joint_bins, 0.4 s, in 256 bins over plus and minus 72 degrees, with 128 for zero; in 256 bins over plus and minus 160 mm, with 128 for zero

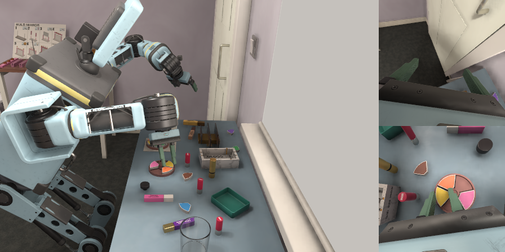R joints 137 7 -111 109 -91 99 169, 433 -77 806, 20 -49 -85, -93 -36 -1, 31. L joints 157 63 -117 125 -116 104 113, 499 418 943, 35 59 -72, 86 -52 0, 110. Torso joints 299. Base. Camera 457 -1061 1450, 4 90 -44, 100 -3 4

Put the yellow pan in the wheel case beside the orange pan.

128 128 128 128 128 128 128 107 128 128 128 128 128 128 128 255 128 128 128 128
